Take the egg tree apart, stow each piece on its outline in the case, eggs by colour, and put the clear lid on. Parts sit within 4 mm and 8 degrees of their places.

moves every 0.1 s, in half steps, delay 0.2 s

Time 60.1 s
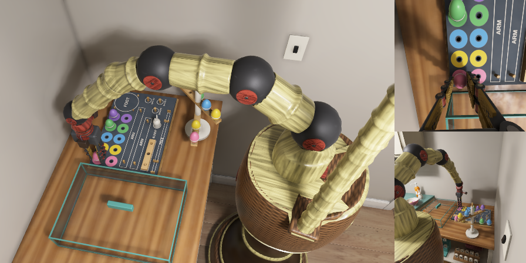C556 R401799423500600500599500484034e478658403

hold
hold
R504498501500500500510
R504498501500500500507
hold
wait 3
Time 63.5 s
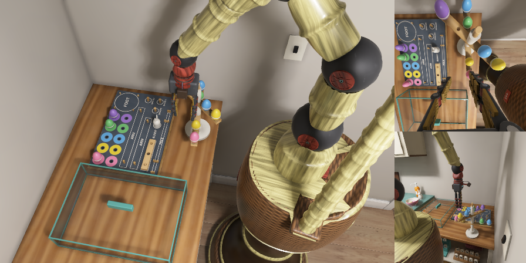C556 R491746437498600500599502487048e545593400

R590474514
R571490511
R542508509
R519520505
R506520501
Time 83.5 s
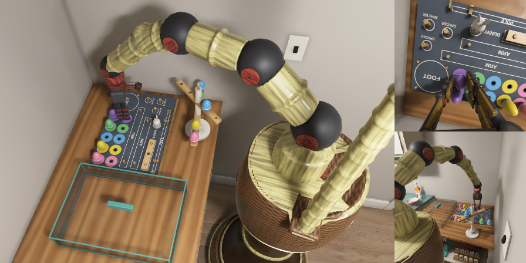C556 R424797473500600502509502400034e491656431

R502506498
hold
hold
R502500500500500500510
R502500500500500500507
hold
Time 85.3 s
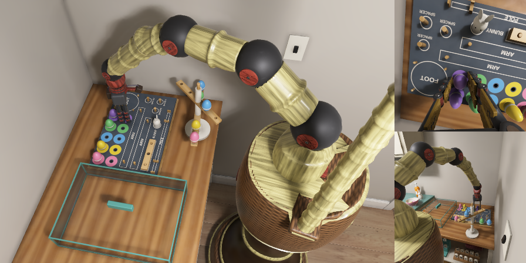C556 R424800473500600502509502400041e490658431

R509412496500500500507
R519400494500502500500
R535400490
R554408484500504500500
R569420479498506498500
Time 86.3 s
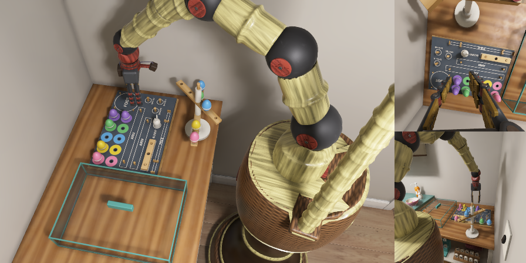C556 R444762468498600502503502400048e509621423

R589440476498506498500
R589438476497506496500
R587436476497508496500
R587436476498508498500
R587436476500506498500
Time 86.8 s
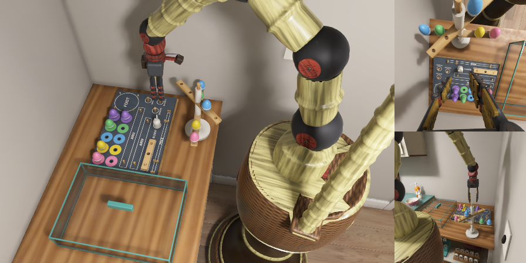C556 R464748463498600502499502400048e528603415

R589438476500506498500
R591442475498506498500
R593452475497508496500
R591468477499506496500
R578498480500506498500
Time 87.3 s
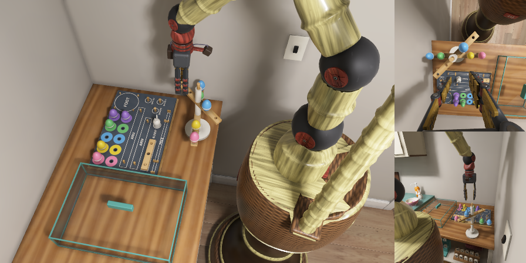C556 R490731456498600502492501400048e549590404

R562526485
R541550491
R522560496500502498500
R510550498500502498500
R506532499
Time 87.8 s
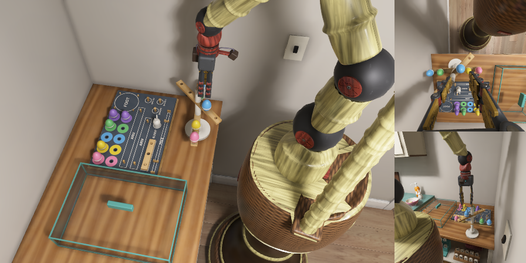C556 R508733452498600501488501401048e558588399

R504518499
R506510497
R504502497
hold
R500498498
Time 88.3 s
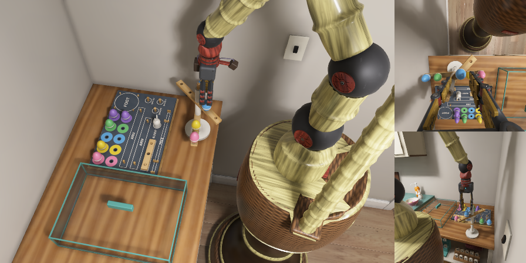C556 R509742452499600501487501401048e554591404

hold
hold
hold
R502512500
R502528498498500498500
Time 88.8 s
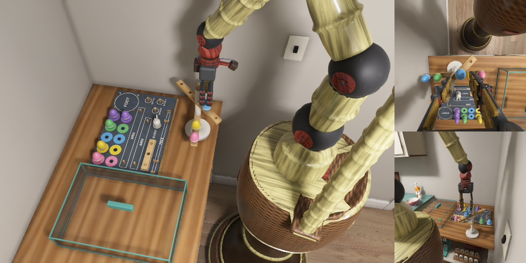C556 R509743452499600501487501401048e554591404

R502542498
R502546500500500500476
R502540500
R504528497
R504512497
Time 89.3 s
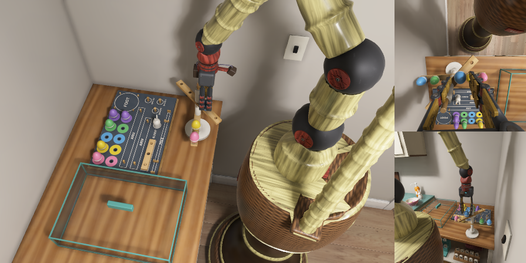C556 R509749452500600500487500401048e549595409

hold
R502496498500500500500
hold
hold
hold
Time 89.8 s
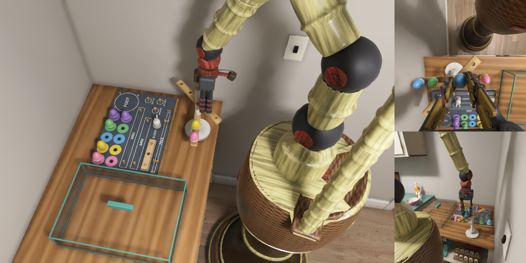C556 R509755451500600500487500401035e547597411

hold
R502484498
R502468498
R502444498
R500424498
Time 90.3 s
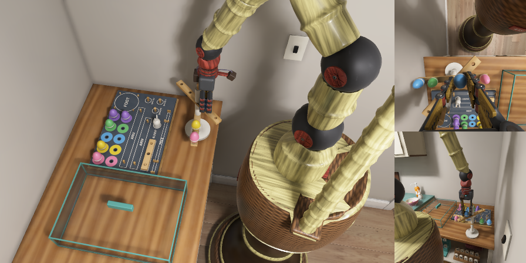C556 R509754451500600500487500401034e547596410

R489402498
R479394498
R459396497
R440404497
R420422494
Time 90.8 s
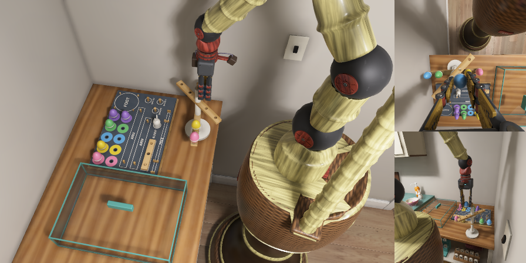C556 R507737451500600501487501401034e557588399

R408440494498502500500
R397462494
R391478493
R389496494
R391510493
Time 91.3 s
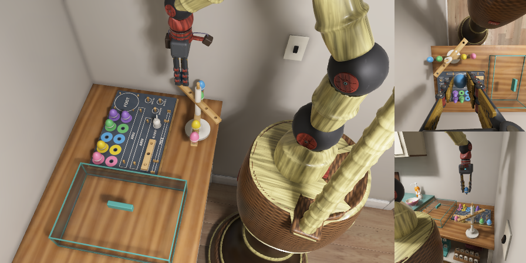C556 R488716450501600500486501401034e552586397

R393524493
R397536492
R401548494500502502500
R408556494
R414568495
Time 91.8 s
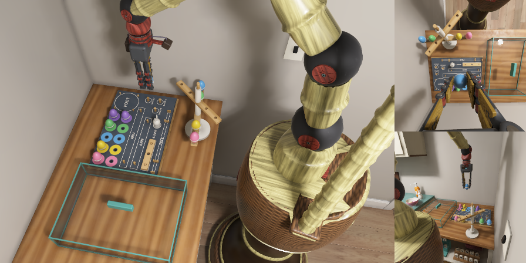C556 R456720449501600500486500401034e532594404

R422576494
R430584496501502504500
R438590497
R449598497
R457602498
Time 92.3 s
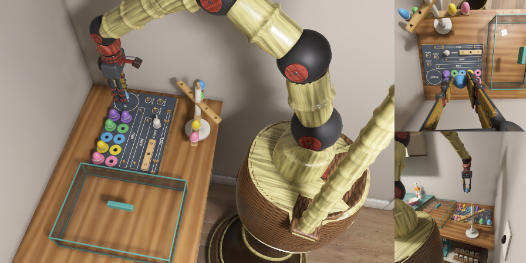C556 R435736447502600500485500401034e511610409

R467606498
R475608498501502504500
R484610499
R488608500
R494598501500500502500
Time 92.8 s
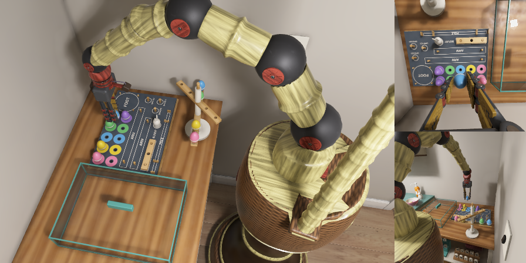C556 R422766447501600500484500401034e496629414

R498582500
R502560500
R504540499
R504522501
R504514501
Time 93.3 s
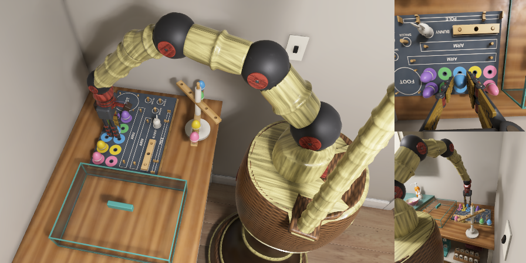C556 R419790447501600500483500401034e488646416

hold
hold
hold
R502496500
hold
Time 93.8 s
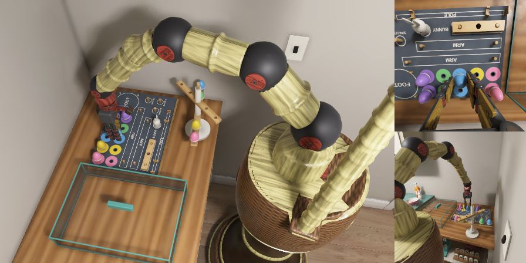C556 R419794447500600500484500401034e487649417

hold
hold
hold
hold
hold
R504496501
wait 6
R500502502498500500500
R500508502498500498500
R500516502
R502520502
R504520501
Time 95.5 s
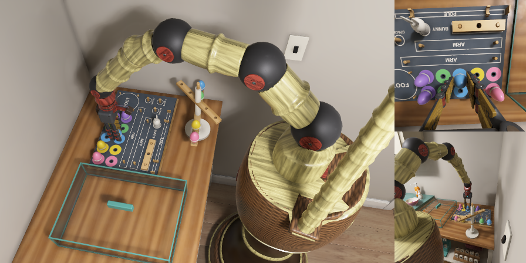C556 R419796447501600499484499401034e487650417

R502512502
R502506500
hold
hold
R504500499500500500510
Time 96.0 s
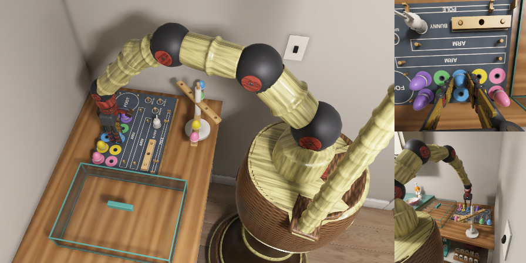C556 R419800447501600499483499401034e485654418

R504500499500500500507
hold
hold
hold
hold
hold
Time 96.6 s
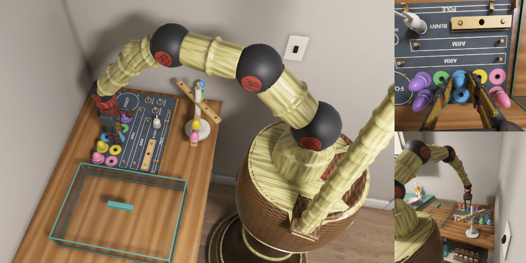C556 R419801447501600499483499401042e485654418

hold
hold
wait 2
R502478502
R502454502
R503426504
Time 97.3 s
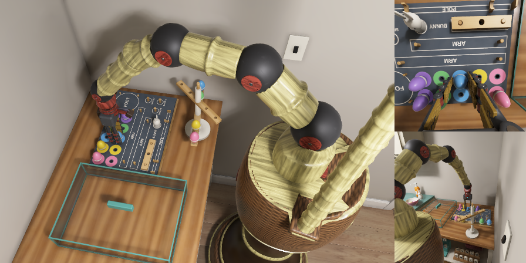C556 R419800447501600499483499401041e485654418

R510412508500496500507
R523410526500490500500
R538418544498486500500
R556436561498480500500
R569450569500476498500
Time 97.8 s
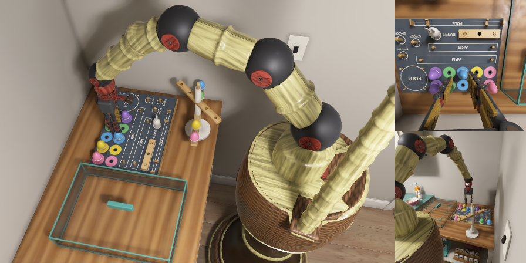C556 R422781451500600500488500401041e491641417

R581462567500474498500
R584464562500474500500
R589464555502474500500
R592462548502472500500
R595458540502472500500
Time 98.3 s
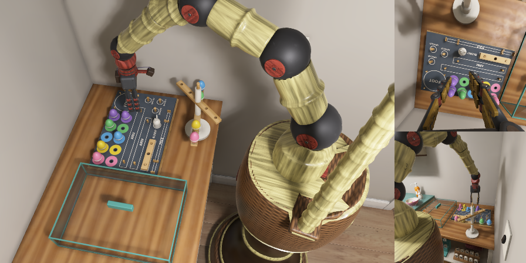C556 R441769468500600499511499401048e504628425

R596458533500474498500
R596456527500474498500
R598454523502474498500
R599454517502474498500
R600456512500474498500
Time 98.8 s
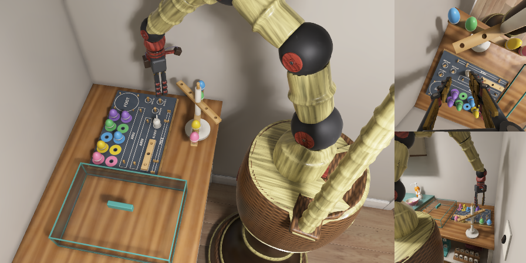C556 R466759478499600499535500406048e520616428

R603462508500472498500
R602470504502474498500
R595490499502478498500
R580512496500482498500
R556538494500488498500
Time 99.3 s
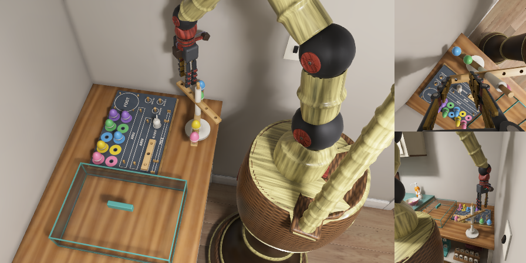C556 R490750481499600500555500416048e537604426

R530552497502492498500
R513550496
R506534497
R504518497
R503510495
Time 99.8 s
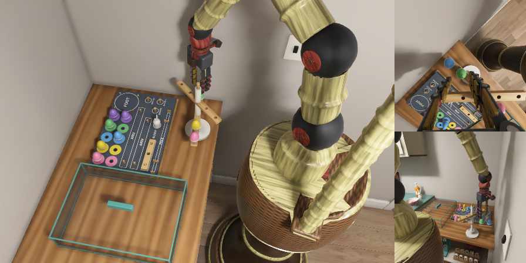C556 R503761481500600500563500422048e540607429

hold
hold
hold
hold
hold
R501498494
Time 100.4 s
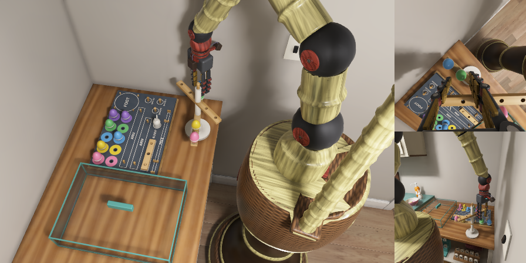C556 R503763481500600500563500422048e539608431

hold
hold
hold
R500496498
hold
hold
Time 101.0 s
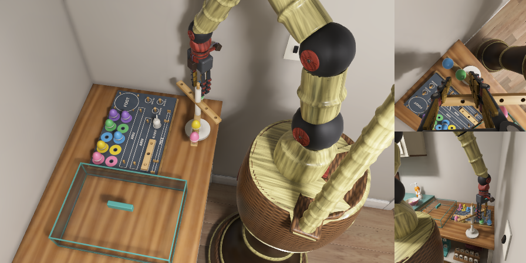C556 R503763480500600500563500422048e539608431

hold
R503510495
R503526495
R503540495
R502544498500500500476
R500538498
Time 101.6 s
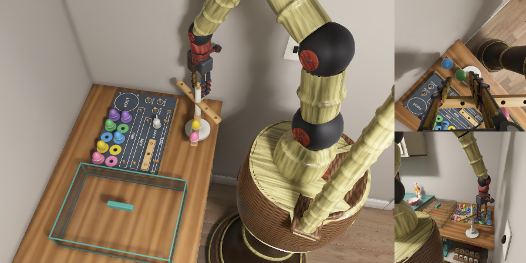C556 R503766480500600500563500422048e538610432

R501526496
R502510498
hold
hold
hold
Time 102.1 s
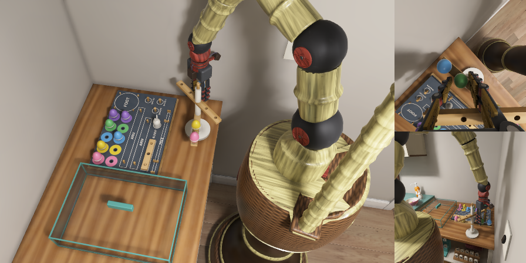C556 R503775480500600500563500422041e535616436

hold
hold
R502484498
R501468496
R501448496
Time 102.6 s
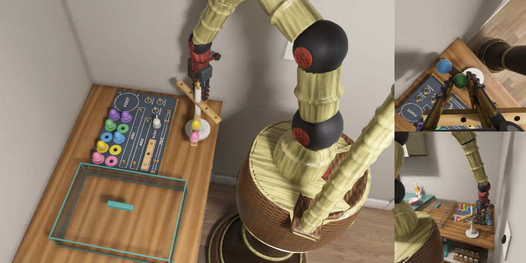C556 R503775480500600500563500422034e535616436

R499430496
R493410495
R485398495498498500500
R472396491498496500500
R455402488500496500500
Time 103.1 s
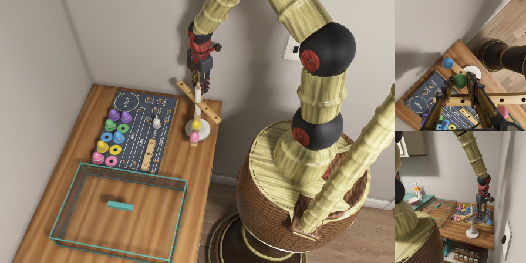C556 R503763480500600501563500422034e539607429

R436414483500496498500
R421430480498494498500
R408452476498494500500
R402472475498494502500
R400490474500494502500
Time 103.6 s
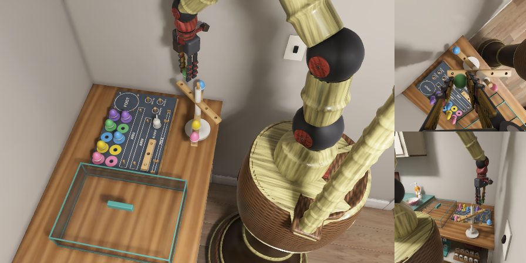C556 R489737476501600500566500425034e540598419

R397504472500494502500
R399518472500496502500
R404530473500496502500
R408542476500494502500
R411550478500494502500
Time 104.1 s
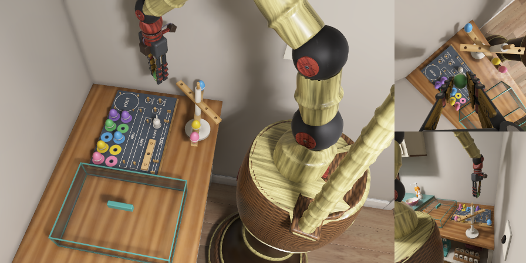C556 R462736470501600500570499428034e527603418

R415558479500494502500
R421566480501494504500
R430574482501494504500
R438580483
R447588485500496502500
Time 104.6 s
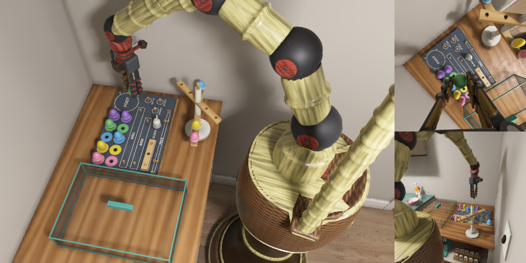C556 R440749465502600500573499432034e509617420

R455594488500494502500
R466598492
R475596494501496504500
R487586496
R496570499
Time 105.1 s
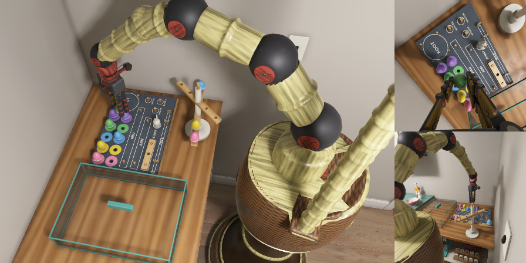C556 R423775461502600500576498435034e494637422

R500550500
R502534502
R504520501
R504512499
R502504500
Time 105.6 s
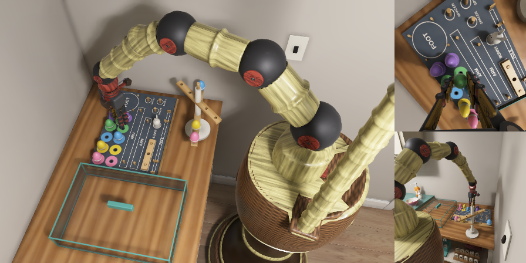C556 R421792460501600500577500436034e489650424

hold
hold
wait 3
R504496501
hold
R504496501
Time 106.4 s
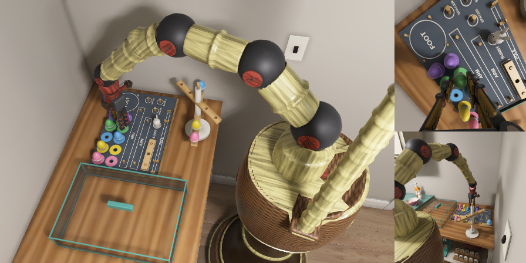C556 R421794460500600500577500436034e489652424

hold
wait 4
R504502497
R504508497500500502500
R504514497
R504518499500500502500
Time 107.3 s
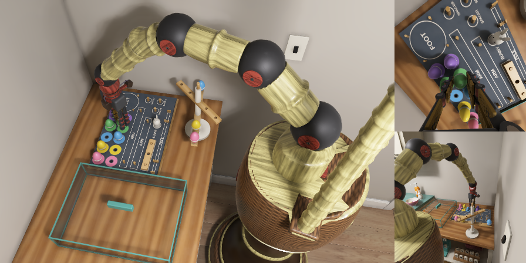C556 R421795460500600500577500436034e489652424

R504518499
R502514500
R502504500
hold
hold
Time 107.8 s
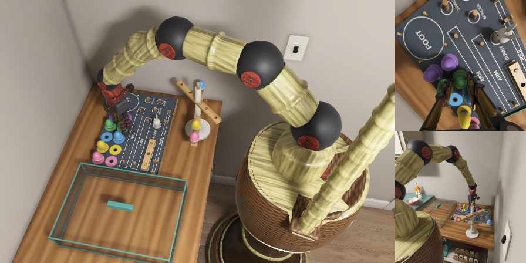C556 R422800460499600500577501436034e488655425

R502498500500500500510
R502498500500500500507
hold
hold
hold
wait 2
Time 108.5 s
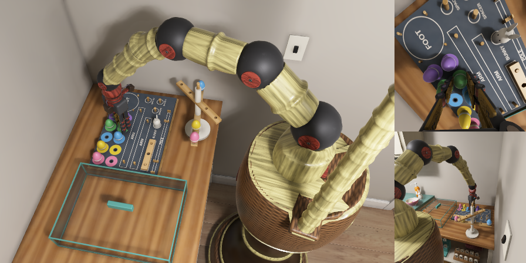C556 R422800460499600501577501436034e488655425

hold
hold
hold
R502478500
R504456497
R508432497
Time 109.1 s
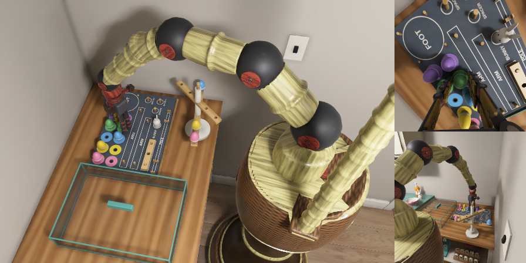C556 R422800460499600500577501436041e488655425

R519420492500500500507
R540416485500502500500
R564424474498506498500
R583438467498506498500
R591448463500506498500
